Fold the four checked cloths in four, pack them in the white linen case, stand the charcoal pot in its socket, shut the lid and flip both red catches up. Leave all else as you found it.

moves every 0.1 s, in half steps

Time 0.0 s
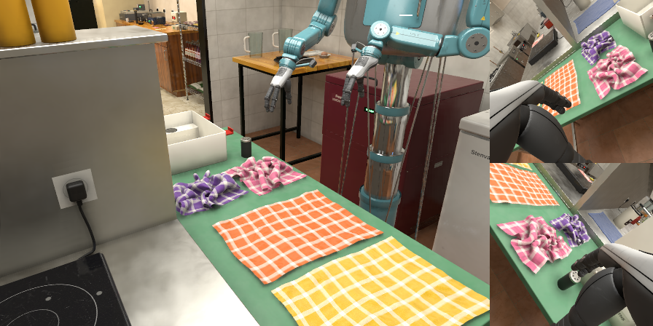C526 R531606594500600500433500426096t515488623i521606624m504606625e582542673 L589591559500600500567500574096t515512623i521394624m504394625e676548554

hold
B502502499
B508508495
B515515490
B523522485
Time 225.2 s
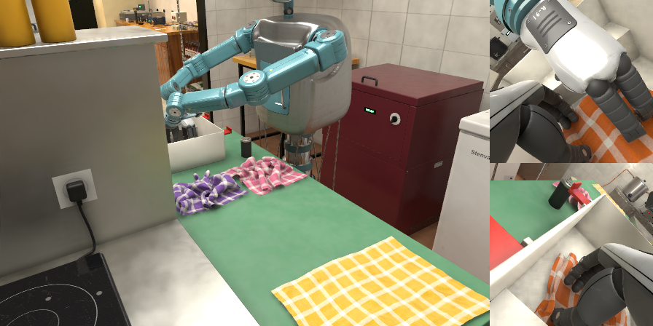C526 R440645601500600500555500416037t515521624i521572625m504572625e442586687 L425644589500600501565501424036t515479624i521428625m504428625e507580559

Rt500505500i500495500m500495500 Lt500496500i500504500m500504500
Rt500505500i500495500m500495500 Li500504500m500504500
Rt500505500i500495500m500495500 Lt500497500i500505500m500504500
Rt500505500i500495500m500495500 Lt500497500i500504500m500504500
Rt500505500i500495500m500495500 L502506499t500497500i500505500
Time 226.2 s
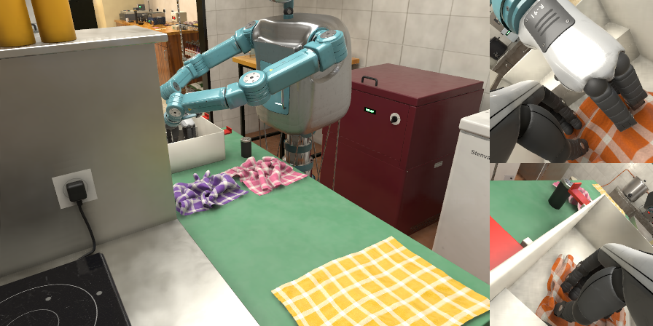C526 R440644601500600500555500416013t514529625i521558626m504557626e442586687 L425644589500600501565501424015t515470624i521441625m504439625e507580559

R500506500i500493499m500494499 Lt500496500i500505500m500504500
Ri500493499m500494500 L500506500t500496500i500506500m500504500
Rm500495500 Lt500495500i500506500m500504500
Rt500502500i500495499m500494500 Lt500495500i500507499m500504500
Rt501508499i499497499m501498499 L500506497t500494500i500506498m500505500
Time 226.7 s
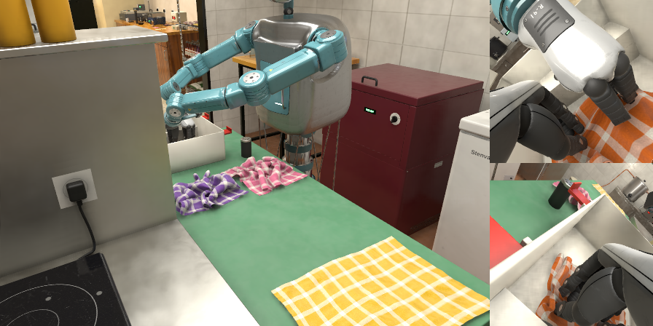C526 R440644601500600500555500416005t515529625i522550625m504550626e442586687 L425644589500600501565500424005t515467625i521449626m504444625e507580559

R500506500500500500500t502517496i498492497m501496498 Lt500493499m500505500
Rt503524492i498487494m501493496 Lt500498499m500505500
Rt503523492i499486494 Lt500491497i500503499m500502498
R500508503i499486494 Lt501483494i499508497m500504497
Lt502476491i498512495m501506496
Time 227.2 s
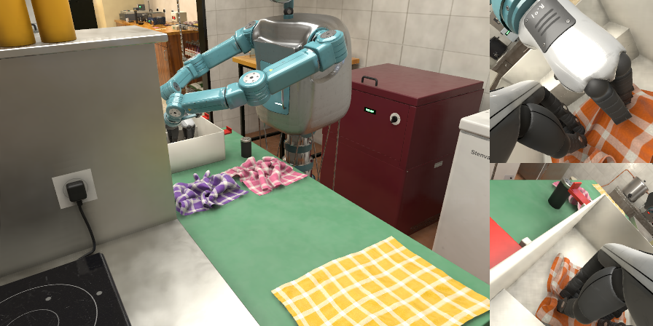C526 R440645600500600500555500417000t513534624i518548625m504548625e442586687 L425644589500600501565500424000t516462624i521453625m504447625e506580559

Rt504522492i501486494m501492496 Li498513494
R500506503
hold
Rt503523492 L500506500m500505498
hold
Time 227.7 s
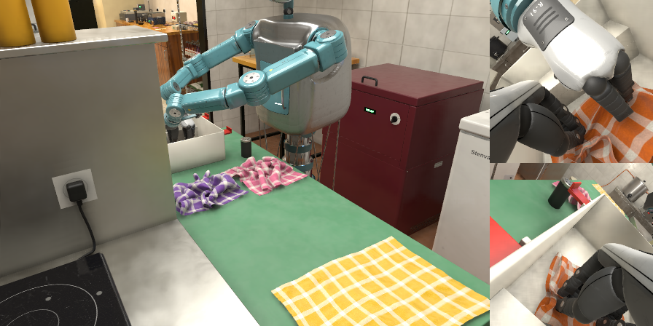C526 R440644600500600500555500416000t515534624i522547625m506549626e442586687 L425644589500600500565500424000t515459623i522453625m505448624e506581560

R500508503
Lt503481493
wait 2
Lt503481492m500506498
L500508500
hold
L501506502m500506497
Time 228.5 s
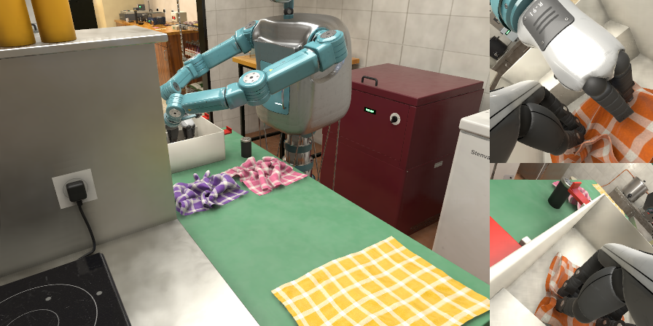C526 R440644600500600500555500416000t515534624i522548625m506549626e442586687 L425644589500600501565500424000t515459624i522453625m504449625e506580560

R500506503
hold
hold
hold
R500508503
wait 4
L500508500
hold
hold
R501504502 L502504499
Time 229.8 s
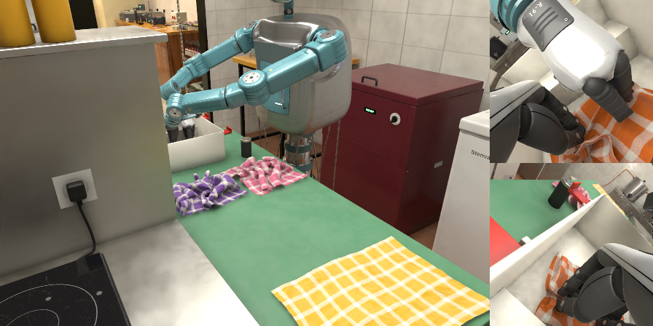C526 R440644600500600500555500416000t515534624i522548625m506549626e442586687 L425644589500600500565500424000t515459624i522453625m504449625e506581560

R503492500 L503492498
R503478500500504500500 L505478496
R503464498m499491495 L505466493498502501500t503481492
R503460495500504500500 L507462492e507478467
R504464492502504499500 L508462494
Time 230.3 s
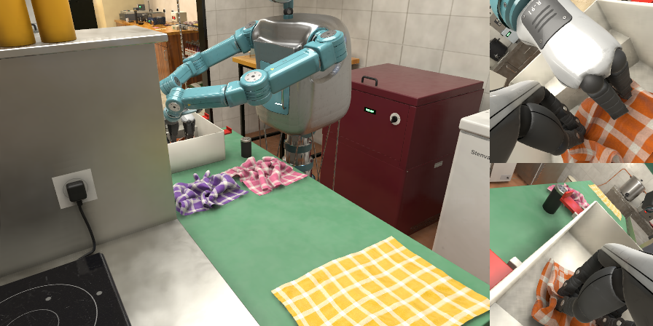C526 R441638600500600500553500415000t515535624i522548625m504547625e441584688 L426638587500600500564500423000t514458624i522453625m504449625e508578554

R504466492i497486493 L507464492
R505464491500502500500 L508466491
R507464489 L507466489
R509466488t502522492 L507466489
R509468488 L509466488
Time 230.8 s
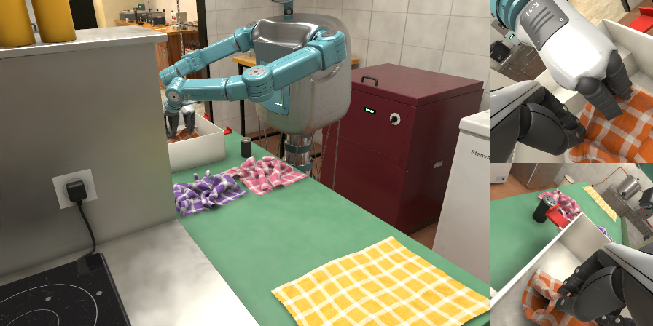C526 R443629597500600500551500414000t516536624i522549625m504547625e439581686 L428629585500600500564500423000t514458624i522453625m504449625e510574547

R509468485500502500500 L510466487
R510466484 L509466485
R510466484 L509468485
R510466484 L510468484
R510468484499502498500 L512468486
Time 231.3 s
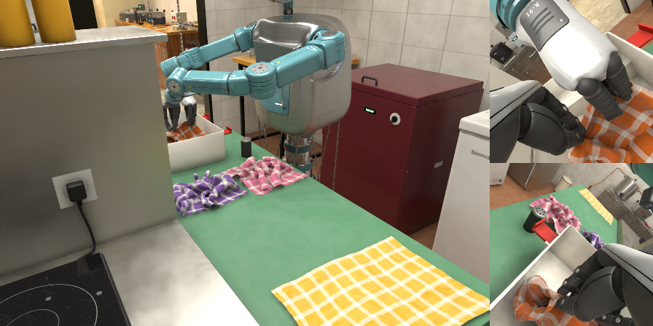C526 R445620593500600500551500414000t516536624i523549625m504547625e438577683 L430620581500600500564500423000t514458624i522453625m504449625e512570541

R512468483 L510468484
R512468483500502500500e495478484 L509468485
R512468483 L510468484
R510466484 L510468484
R512468486 L510466484
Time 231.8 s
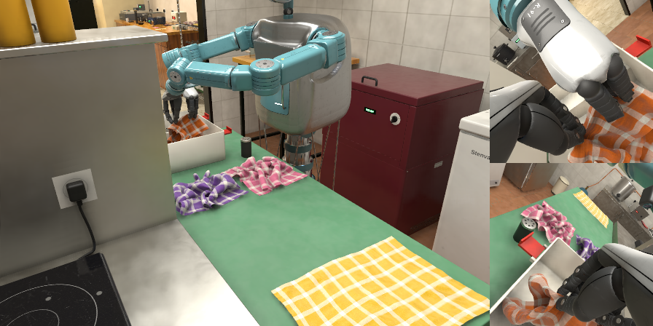C526 R448611589500600500549500413000t516536624i523549625m504547625e437573679 L433611577500600500564500423000t514458624i522453625m504449625e515566537

R510466484500502500500 L510466487e509476483
R512468486 L510468487
R512466486 L510468487
R512466486 L510466487
R510466487500502500500 L510466487
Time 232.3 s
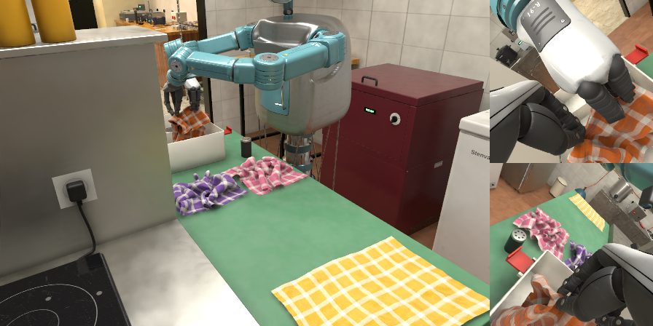C526 R451602585500600500549500413000t516536624i523549625m504547625e437569674 L436602574500600500564500423000t514458624i522453625m504449625e517561533

R510468487 L510468487
R512466486500502500500 L511466489
R513466487 L511466489
R511466489500502500500 L511466489
R511466489 L513468490
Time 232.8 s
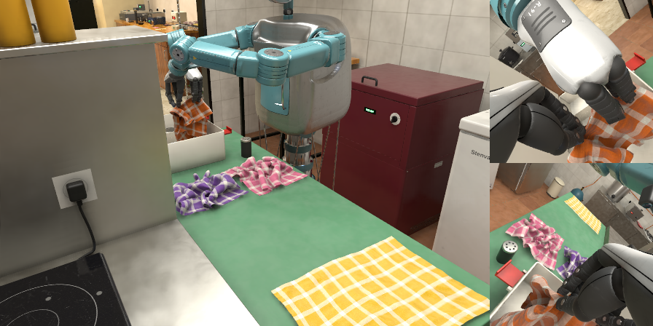C526 R454593582500600500547500412000t516536624i523549625m504547625e437564670 L439594570500600500564500423000t514458624i522453625m504449625e519557530

R511468489 L513466490
R513468487500502500500 L511468489
R513466487 L511466489
R513468490e501474489 L513468490
R508480494 L508480494
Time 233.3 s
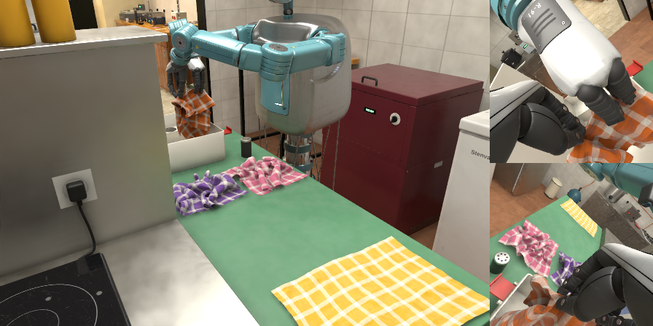C526 R457585579500600500546500411000t516536624i523549625m504547625e437559666 L442585568500600500564500423000t514458624i522453625m504449625e522553528

hold
hold
hold
hold
hold
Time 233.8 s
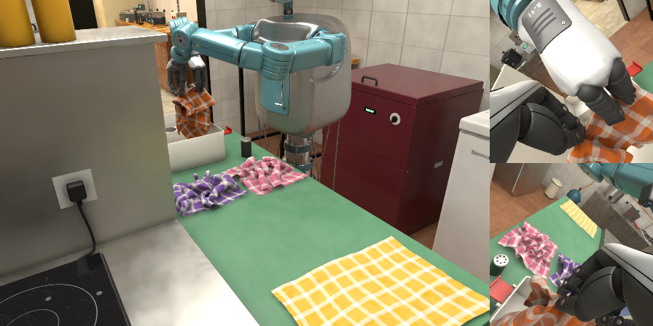C526 R458584578500600500546500411000t516536624i523549625m504547625e437558666 L442584567500600500564500423000t514458624i522453625m504449625e522553528

hold
hold
hold
hold
hold
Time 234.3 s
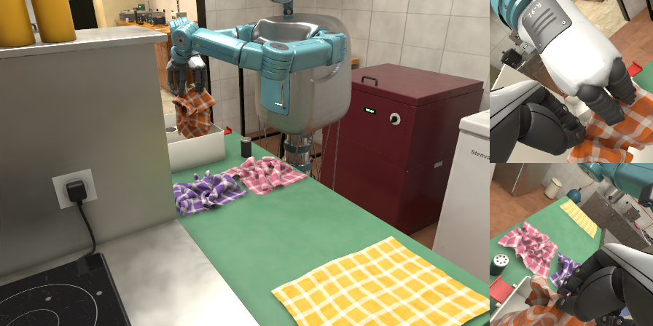C526 R458584579500600500546500411000t516536624i523549625m504547625e437558666 L442584567500600500564500423000t514458624i522453625m504449625e522553528

R500498500 L500498500
R500486500e506506495 L501488502e499504506
R501470502e513504490 L501470502e496506514
R503456500e517492489 L503456500e492500522
R503448500e517482486 L502446499e491490525
